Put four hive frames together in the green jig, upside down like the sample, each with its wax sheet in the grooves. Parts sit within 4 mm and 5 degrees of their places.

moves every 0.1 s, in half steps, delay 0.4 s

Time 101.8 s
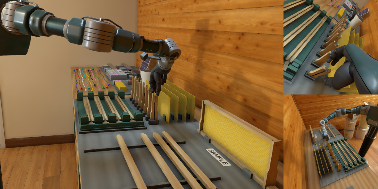C515 R517578544500600501475499597034t515522624i524571625m506571625r490540566l479539559e463514473

Rt500504500i500495500m500495500
Rt500505500i500495500m500495500
Rt500505500i500495500m500495500
Rt500505500i500494500m500495500
Rt500505500i500494500m500495500
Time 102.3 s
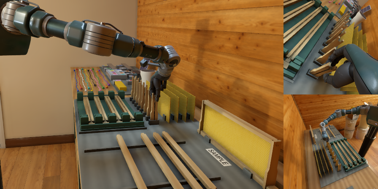C515 R517584544500600500475500597021t515527624i524563625m506564625r490540566l479539559e463516474

Rt499505500i500494500m500495500
Rt500501500i499498500m500499500
R497496501t500508497i499496498m500498498r500500499
R498488499t501515495i498494497m499495497r500500497l500500497
R497474501t502519493i498491496m499492496l501500497
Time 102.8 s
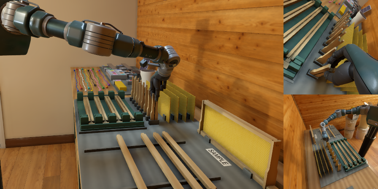C515 R517584544500600500475500597008t515533625i524556626m506556625r490540566l479539559e463516474

R494450500r500500497e501478492
R489430501r500500497l501501498e500468487
R475416505i498491496l501500498e496464480
R456416511r500500497l500500498
R431430518m500492496r500500497l500500498
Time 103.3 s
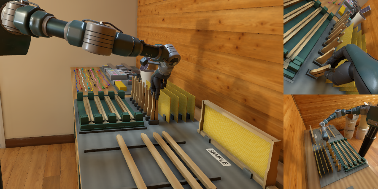C515 R517581544500600500475500597005t515535624i524554626m506555625r490540564l479539557e463515473

R412450524
R404466532t502513496i498492498m500494497r500501497l500501498
R401472540m499493497l500501498
R401480546t501514495i498491497e494486487
R404484551t501515495r500501499l500501499
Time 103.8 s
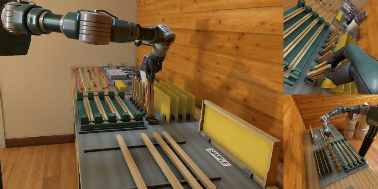C515 R509562546500600500475500597003t515536624i524554625m506554625r490540560l479540554e461507466

R406488558
R408492565502498501500r499502499l500501499
R413498569t502516494i497492496
R416502572t503517494m500492496e524494543
R419506577i497491496
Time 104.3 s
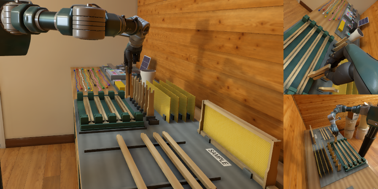C515 R483555557500600500475500597003t515536624i525553626m506554625r490541557l478541552e458503461

R422508580
R426510581
R428512582
R429514584e522498589
R429514584503500499500
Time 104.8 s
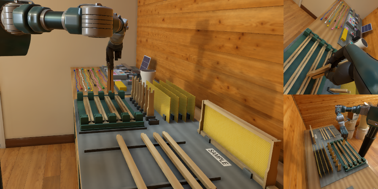C515 R461555575500600500474500597004t515535624i524554626m507555625r490543556l478542551e464502472

R429514584
R429514584
R431514583502502501500
R433514579e493508594
R440512569
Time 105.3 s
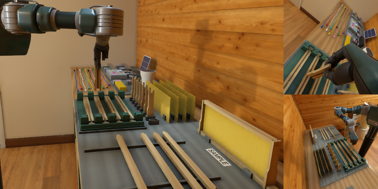C515 R442558597500600501474499597004t516535624i524554626m507555625r490543556l478542551e470502495

R451510554
R468510534
R484516516
hold
hold
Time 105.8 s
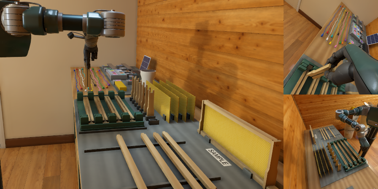C515 R425562618499600501475499597004t516535624i524554626m507555625r490543556l478542551e469505522

hold
R496500501
hold
R497502503503500499500
R499504504505502497500
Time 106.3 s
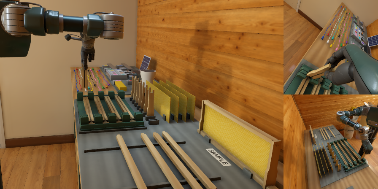C515 R421565623499600501475498597004t516535624i524554626m507555625r490543556l478542551e468507528

R499510502
R497516501
R497522501
R496526501
R496530501
R496534501
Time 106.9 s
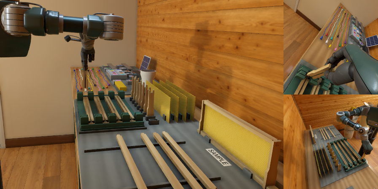C515 R422566624501600504475496597004t516535624i524554626m507555625r490543556l478542551e468508527

R498534499
R498528499i498491497m498491495
R497522501
R496516501
R496510501
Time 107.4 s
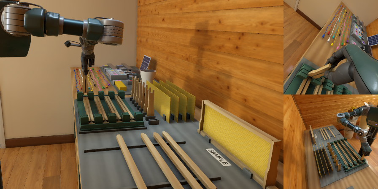C515 R421573624500600504475496597004t516535624i524554626m507555625r490543556l478542551e468513528

hold
hold
hold
hold
hold
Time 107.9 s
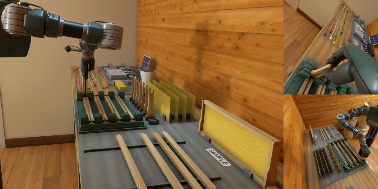C515 R421579624500600504475496597004t516535624i524554626m506554625r490543556l478542551e467517527

R498500499
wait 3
Rt501509497i499495498m500496498
Rt501500500i500499500m500499500
Rt500499500i500501500m500501500
Rt500499500i500502500m500502500
Rt500499500i500503500m500502500
R497498501t500498500i500503500m500503500
Rt500492500i499510500m500509500r500500503l500499503
Rt500488500i499514500m500514500r500499504
R496490501t500491500r500498507l501498506
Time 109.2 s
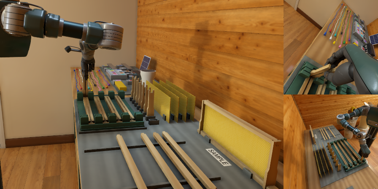C515 R421579623500600504475496597008t515533625i524556626m506556626r490543556l478542551e467517527

R496476499t500496500l501499503
R498458499r500500504e504468499
R501446498r500500502l500500502
R511452491r500500502
R528470478r500500502
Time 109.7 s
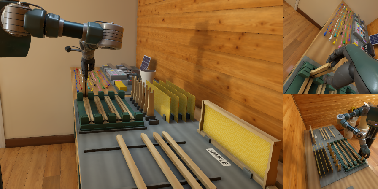C515 R421578623500600504475496597032t515523625i523569626m506569626r490541560l478541554e467516527

R550488461r500500502l500500501
R566500450
R580504442498498499500
R583506438l501499501e505492418
R585504439498500499500e501494418
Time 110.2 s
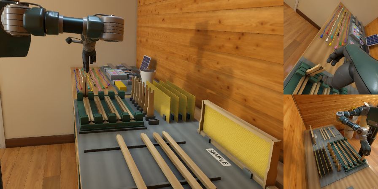C515 R425567621501600504475496597034t515522625i523571626m506571626r490541565l478540558e469509523

R585504439497500501500e497502425
R585504439e493504429
R585506439e491506436
R583504438498500499500
R583502438
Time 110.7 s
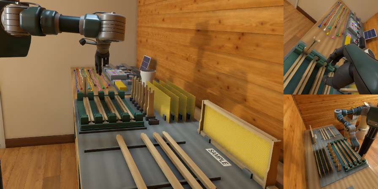C515 R446568606501600503475497597034t515522625i523571626m506571626r490541566l479539559e471507502

R583502438498498499500
R583502436
R585502437e491504470
R585502439498500499500e493498477
R583500438
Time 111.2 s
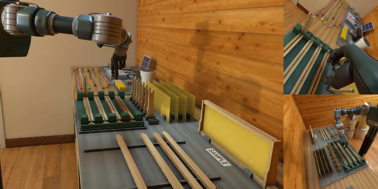C515 R469569589500600502475498597034t515522625i523571626m506571626r490541566l479539559e468509485

R583500438498500499500
R580500442
R574500446
R560504456
R541508469498500499500
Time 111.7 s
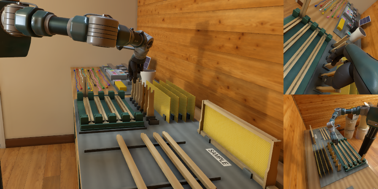C515 R493570572500600501475499597034t515522625i523571626m506571626r490541566l479539559e466510477

R522514484
R506516494
R498512499
R497504501
hold
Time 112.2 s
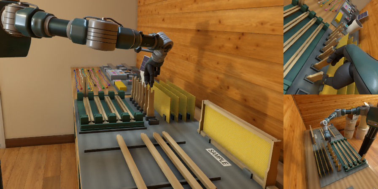C515 R511571559500600501475499597034t515522625i523571626m506571626r490541566l479539559e465513477

hold
hold
hold
R496496501
hold
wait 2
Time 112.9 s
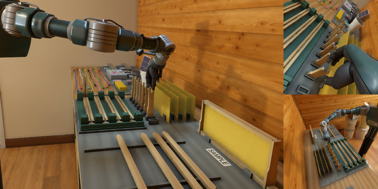C515 R513574558500600500475500597034t515522625i523571626m506571626r490541566l479539559e465514478

R497508501t500506500i500492500m501494500e504496508
R500520500e503504509
R500532500t500506500i500492500m500494500
R498542499500502500500t500505500i500492499m500494500
R498536499t500505500i500492499m500494500
R496526501t499505500i500493500m500494500
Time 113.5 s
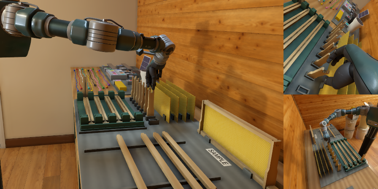C515 R513574558500600500475500597032t515523625i523570626m506570626r490541566l479539559e466513478

R497512501t499505500i500495500m500494500
Rt500505500i500494500m500494500
Rt500501499i500497499m500494499
R496498501i500498499m500494499
Rt501509497i499495498m500497498r500500499
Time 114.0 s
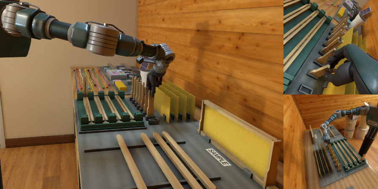C515 R513583558500600500475500597012t515532625i523557626m506560626r490541566l479539559e465517479

Rt501517496i499493498m499496498r500500497l500500498
R496486501t502522493i498491497m499495496l501500497
R496472501m499493496r500500497
R494452500i497489496m499491496r500500497l501501497
R489440496t502518494r500500497
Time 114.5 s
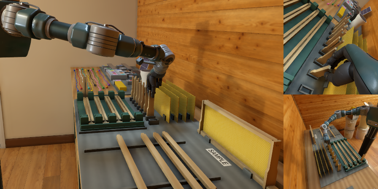C515 R513584558500600500475500597006t515532624i524554626m507554626r490541566l479539559e465517479

R475442488r500500497l500500498e494472473
R456454480r500500497l500500498e486476458
R434460468e474478437
R419462459r500501497l500501498e465478426
R406468453
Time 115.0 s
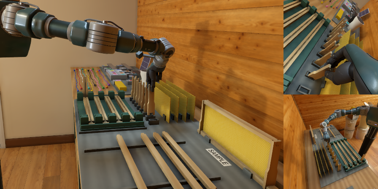C515 R512575557500600500475500597004t514535624i524554626m506555626r490540562l479540555e465514477

R400474451
R398482451r500501498l500501499
R400488451500498500500
R400494451
R398498451
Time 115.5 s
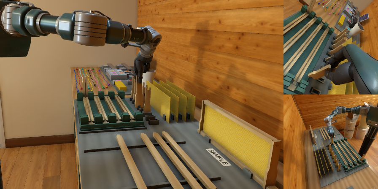C515 R495564548500600500475500597004t514535625i524554626m505555626r490541558l479540552e457508459

R398502451
R402504452501498503500
R415504458
R433506468
R458512480
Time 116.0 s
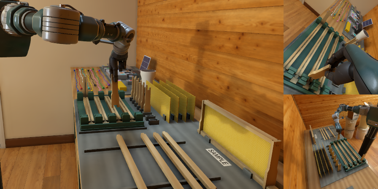C515 R468561535501600501475499597004t514535625i524554626m505555626r490542556l478541551e440505440

R478516491e481502488
R490510499
hold
hold
hold
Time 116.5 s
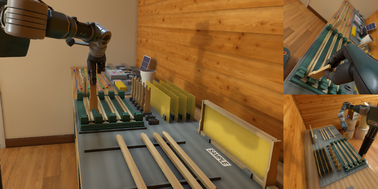C515 R448563525500600502474498597004t514535625i524554626m505555626r490542556l478541551e424502430

hold
R499500502
R499502502
hold
hold
hold
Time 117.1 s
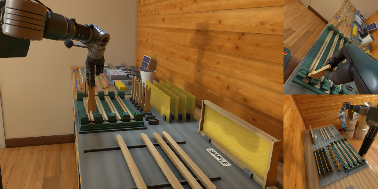C515 R448564525499600502474498597004t514535625i524554626m505555626r490542556l478541551e423502429

R497500501500504500500
R497500501502506501500
R495500503504508501500
R495502503504508501500t503519493i497489495m500491495r500501500
R495508503502506501500
R496514501500504500500
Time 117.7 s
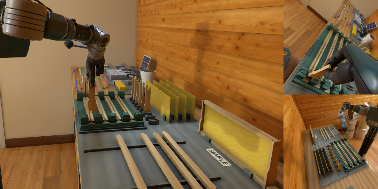C515 R448565525499600502476498597004t514535625i524554626m505555626r490542556l478541551e423502429

R496520501
R497524501
R497530501
R497536501
R497534501
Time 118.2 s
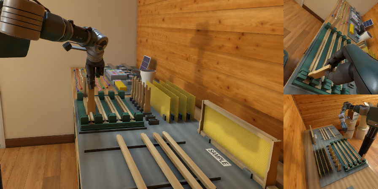C515 R447567525498600504481496598004t514535625i524553626m506555625r490543556l478541551e422502429

R497528501
R497522501
R497518501
hold
hold
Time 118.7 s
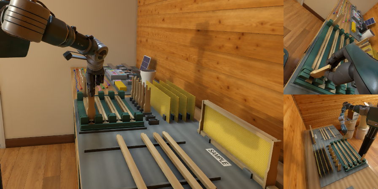C515 R447576525498600504481496598004t514535625i524553626m506555625r490543556l478541551e424503430

R496500501
hold
Rt503514496i498492497m500494497
R497498501t501505499i499497499m500498499
Rt500499500i500501500m500501500
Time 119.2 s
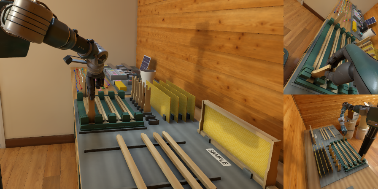C515 R447579525499600504481496598004t514535625i524553626m506555625r490543556l478541551e425503430

R497498501t500499500i500501500
Rt500498500i500502500m500502500
Rt500498500i500502500m500502500
Rt500495499i500507499m500506499r500499501l500499501
Rt500491499i500512499m500511499r500499504l500499504
R497496503t501490500i500514500m500513500l500499503
R497488503t501494500r500499507l501499506
R497476501
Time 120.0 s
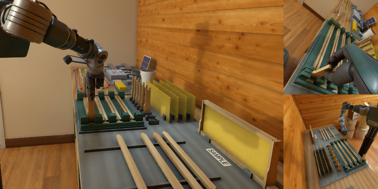C515 R447579525499600504481496598010t514532625i524556626m506557626r490543556l478541551e425503430

R497458501m500501500r500499505l501499504
R501446504
R511454512
R524472522
R544492539500498500500
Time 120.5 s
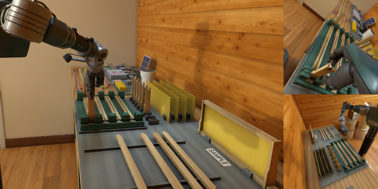C515 R447576525499600504481496598033t515523624i524571626m506571625r490541563l479540557e424503430

R563502552
R577506562498498499500e582518553
R580506566498498499500e582512564
R581506568498496499500
R581504568
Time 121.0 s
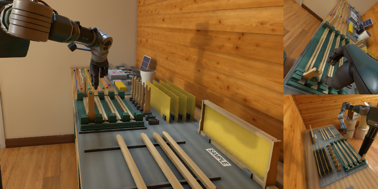C515 R453567529499600504480496598034t515522624i524571626m506571625r490540566l479539559e429504432

R579504567499498497500
R580504566499498497500
R580502566499498497500
R580500566499498497500e546510584
R578500565499498497500e543506589
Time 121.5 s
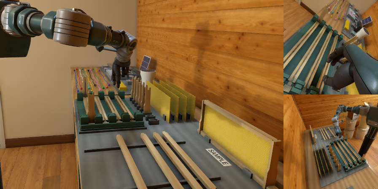C515 R475569546498600502478497597034t515522624i524571626m506571625r490540566l479539559e450508450

R573500561499498497500e536506589
R557504550501498498500e526510576
R543506535501498498500
R524514518
R508518509
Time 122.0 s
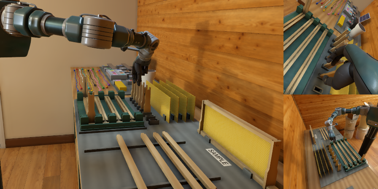C515 R498570563499600500476499597034t515522624i524571626m506571625r490540566l479539559e464511473

R499514502
hold
hold
hold
hold
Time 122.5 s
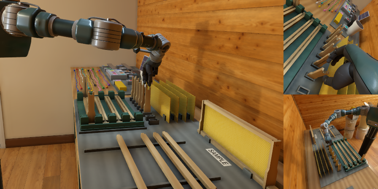C515 R509573572499600500474500597034t515522624i524571626m506571625r490540566l479539559e468513486

hold
R496496501
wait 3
R498508499t500505500i500494500m500495500
R498518499
R498532499i500493500m500495500
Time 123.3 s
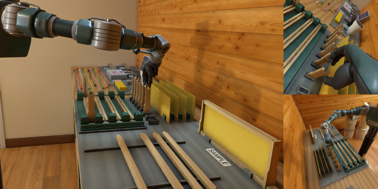C515 R509574572500600500474500597034t515522624i524571626m506571625r490540566l479539559e468513486

R498538499t500504500i500493500m500495500
R498534499t500503500i500494500m500495500
R497524501t500504500i500493500m500495500
R497512501t500504500i500493499m500494499
Rt500504500i500493500m500494500
Rt500504500i500494500m500495500
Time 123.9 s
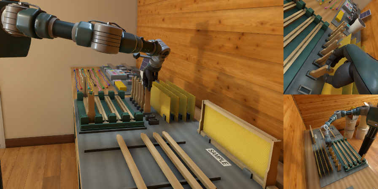C515 R509580571500600500474500597022t515527624i524564626m506565625r490540566l479539559e468516487

R496498501t500504500i499495500m500495500
Rt500499500i499499499m500495500
Rm500495500
Rt500509498i499494498m500498499
Rt501517495i499491497m499497497r500500497l500500498
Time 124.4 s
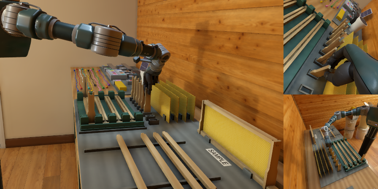C515 R509583571500600500474500597008t515532624i525555626m506557625r490540566l479539559e468518487

R496490501t502522493i498489497m499495496
R496476501t502519493i497489496l501500497
R496456499i496488496m500493497r500500497e502476494
R493444496t502518494l501501498
R478448483i496488495r500500497l500500498
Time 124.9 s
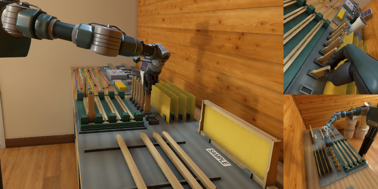C515 R509583571500600500474500597005t515533625i524553626m506554625r490540565l479539559e468518487

R462462469
R446468451m499492496r499500497l500500498
R433470441
R427472434e461480412
R425474434t504518494r500501498l500501498e456480414
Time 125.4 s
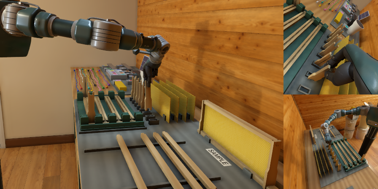C515 R507573570500600500474500597004t514534624i524552626m507554625r491540561l479540555e467513483

R423476433e452484420
R423480433e447486422
R423484431
R423488431r500502499l500501499
R427494434502500501500
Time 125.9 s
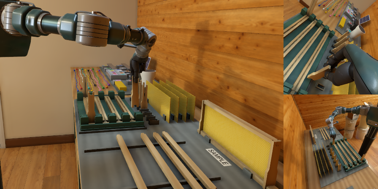C515 R491565554500600501475499597004t514534624i524551626m507554625r490540558l479540553e458508462

R432498443
R447502456
R464506469
R480512483
R489516494
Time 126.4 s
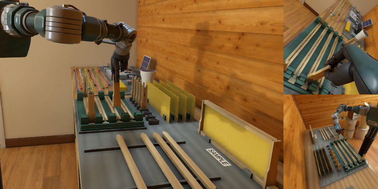C515 R471562536500600502475498597004t515533624i524552626m507554625r490542556l478541551e442505442

hold
Rt505518494
hold
hold
R496500501500502500500
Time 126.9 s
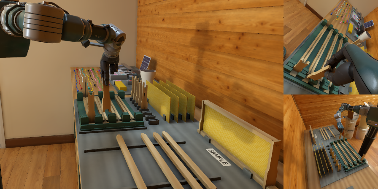C515 R462564528500600502475498597004t515533624i524552626m507554625r490543556l478541551e433504435

R497500501502504501500
R497500501502508501500
R497500503504510501500
R494500504503510503500
R495502503503508503500
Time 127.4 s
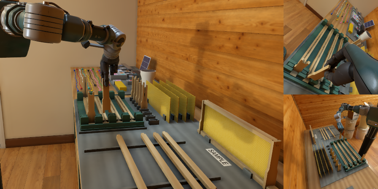C515 R462564528500600502475498597004t515533624i524552626m507554625r490543556l478541551e433504435

R497500503502508501500
R497500503502506501500
hold
hold
hold
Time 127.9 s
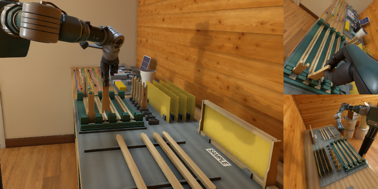C515 R462565529498600505483495598004t516533624i524552626m507554625r490543556l478541551e431504434

R497502501
R497506503500498500500i496487495m499493496
R497512503
R497516501
R496520499
R496524501
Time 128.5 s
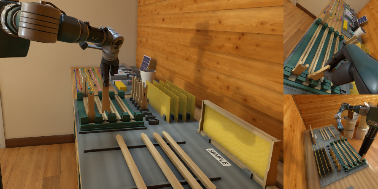C515 R462565529497600506485494599004t516533624i524552626m507554625r490543556l478541551e431504434

R497534501498500499500
R499538502
R500534500t501518494m499495498
R498528499
R496524501
